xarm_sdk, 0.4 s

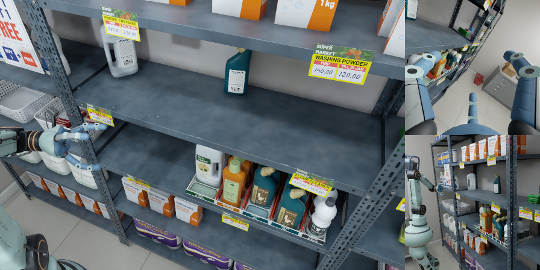R 294 -67 477, 35 -94 0, -94 -35 0, 125, tips 0 -71 146, 61 35 147, -60 36 147. Base. Camera -115 -592 1071, 66 30 -69, 41 -91 0
arm.set_servo_cartesian([293.6, -67.0, 477.0, 145.6, -89.9, -34.9])
arm.set_gripper_position(748)
arm.move_thumb(0.0, -70.7, 146.4)
arm.move_index(61.2, 35.3, 147.1)
arm.move_middle(-60.3, 35.8, 147.1)
base.move(0.0, 0.0, 0.0)

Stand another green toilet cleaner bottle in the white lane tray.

arm.set_servo_cartesian([293.6, -67.0, 476.7, 121.7, -89.9, -11.0])
arm.set_gripper_position(754)
arm.move_thumb(0.0, -71.2, 146.4)
arm.move_index(62.1, 35.3, 147.0)
arm.move_middle(-60.6, 35.9, 147.0)
base.move(92.0, -29.0, 0.3)
